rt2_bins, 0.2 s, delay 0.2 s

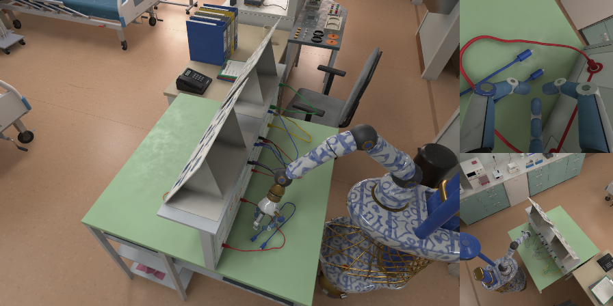R 588 343 55, 19 53 -83, 96 8 27, 22, tips 0 -19 133, 16 10 133, -16 9 132. Base. Camera 518 918 1185, 22 -62 -75, -94 -33 0

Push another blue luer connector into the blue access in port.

0 128 128 126 127 128 129 216 128 128 128 128 128 128 128 128 128 128 128 128
